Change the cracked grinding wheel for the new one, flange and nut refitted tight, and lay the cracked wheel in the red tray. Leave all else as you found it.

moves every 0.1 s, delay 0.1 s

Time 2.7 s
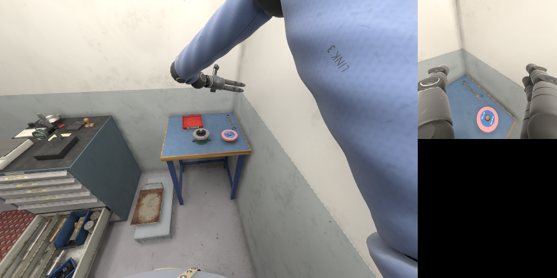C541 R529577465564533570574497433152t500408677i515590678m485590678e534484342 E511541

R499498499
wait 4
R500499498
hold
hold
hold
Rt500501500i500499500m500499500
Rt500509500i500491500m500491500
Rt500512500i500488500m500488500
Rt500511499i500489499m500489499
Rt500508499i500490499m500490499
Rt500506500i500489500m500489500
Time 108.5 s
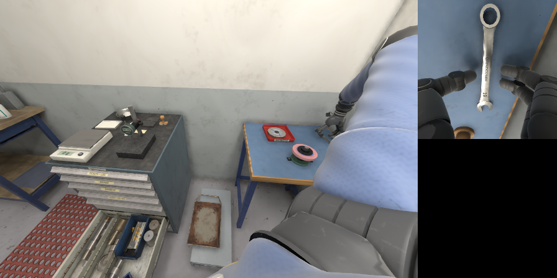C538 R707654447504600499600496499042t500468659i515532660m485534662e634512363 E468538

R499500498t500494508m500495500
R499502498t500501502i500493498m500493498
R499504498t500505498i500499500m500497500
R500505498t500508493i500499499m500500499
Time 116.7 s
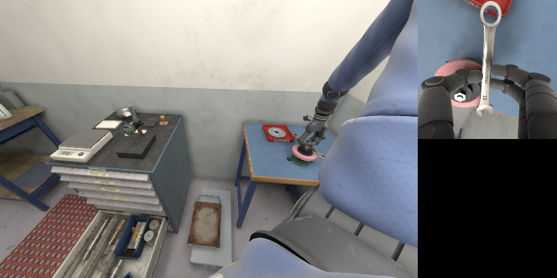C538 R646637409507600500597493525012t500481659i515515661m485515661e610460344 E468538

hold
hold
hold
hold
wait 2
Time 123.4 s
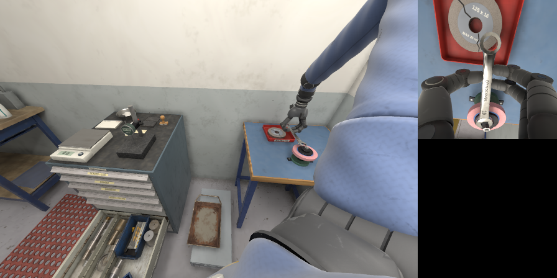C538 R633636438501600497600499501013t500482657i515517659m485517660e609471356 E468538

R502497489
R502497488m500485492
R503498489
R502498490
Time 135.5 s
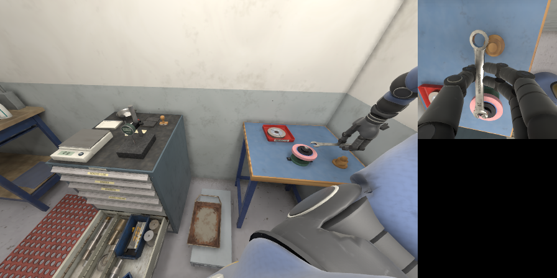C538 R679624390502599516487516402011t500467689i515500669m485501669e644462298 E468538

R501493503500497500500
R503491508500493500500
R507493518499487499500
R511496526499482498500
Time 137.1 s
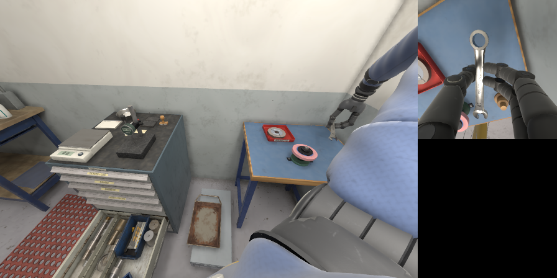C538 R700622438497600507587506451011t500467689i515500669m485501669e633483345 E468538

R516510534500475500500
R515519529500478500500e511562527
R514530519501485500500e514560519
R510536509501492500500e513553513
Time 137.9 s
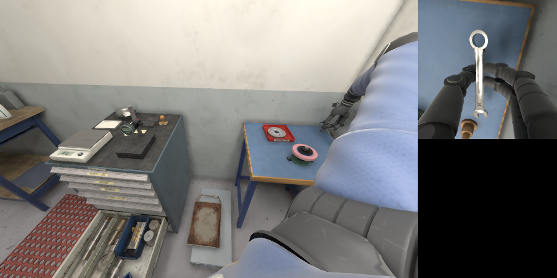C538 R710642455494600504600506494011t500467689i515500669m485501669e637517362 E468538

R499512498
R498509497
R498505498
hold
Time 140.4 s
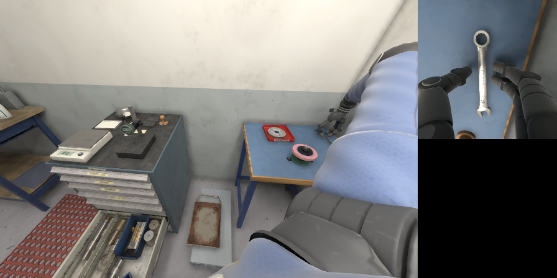C538 R710651455495600504600505493040t500456677i515518678m485519678e638522363 E468538

R497495498t500497499i500528500m500528500
R493489498t500497498i500526499m500526499
R486479498501500499500i500522498m500522498
R480470496502500498500
R476465491504500496500
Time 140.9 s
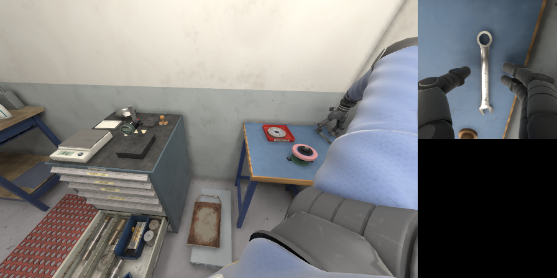C538 R708647455495600505600505493066t500453675i515542677m485542677e636517362 E468538

R476465483506500493500m500501500
R477466478507500491500
R475464473509500489500
R474463471510500488500
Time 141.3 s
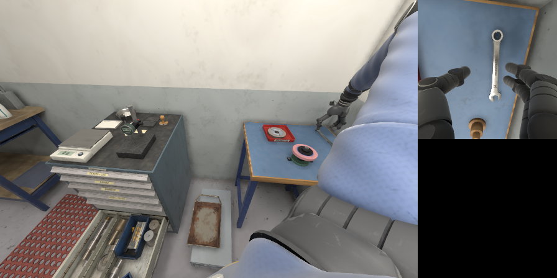C538 R699634450504599513600496493070t500453675i515546677m485546677e629491356 E468538

R474461469511501488500
R474462470510501489500
R476464472510501489500
R479469476508500490500e483469476
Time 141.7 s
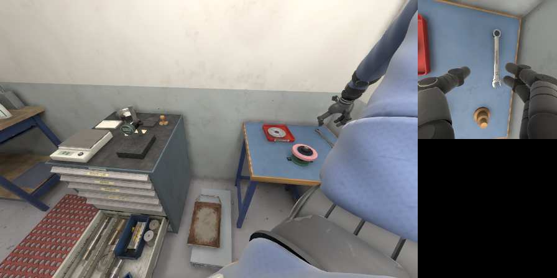C538 R689618439522593529598480490070t500453675i515546677m485546677e616465344 E468538

R484477482506500493500e500480474
R489485487504500496500e512491477
R495493494502500498500e511499489
R498497498e507504499
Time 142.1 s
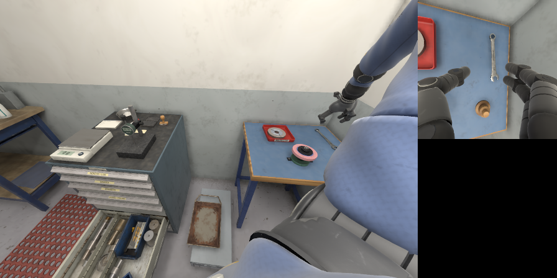C538 R683608432532587538595471488070t500453675i515546677m485546677e612453333 E468538

hold
hold
hold
hold
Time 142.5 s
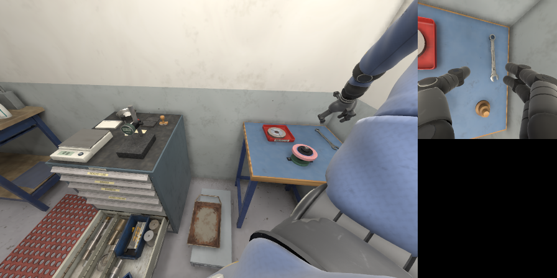C538 R682608431532587538595470488070t500453675i515546677m485546677e613453331 E468538

R501498497
hold
hold
hold
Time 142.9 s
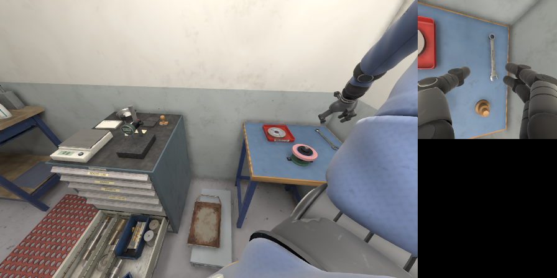C538 R682608431532587538595470488070t500453675i515546677m485546677e613453331 E468538

hold
hold
hold
hold
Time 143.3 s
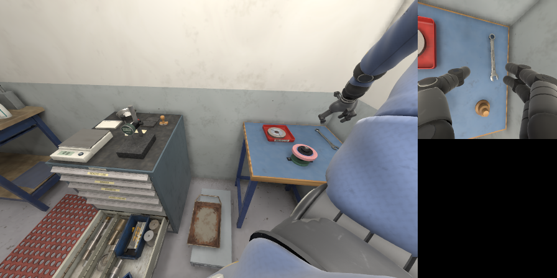C538 R682608431532587538595470488070t500453675i515546677m485546677e613453331 E468538

hold
hold
hold
hold
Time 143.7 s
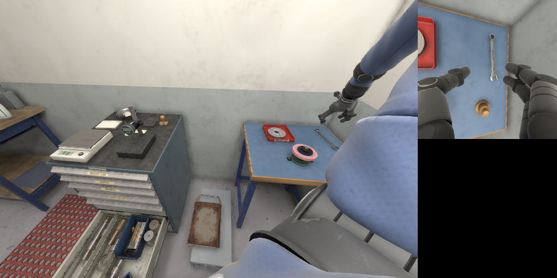C538 R682608431532587538595470488070t500453675i515546677m485546677e613453331 E468538

done
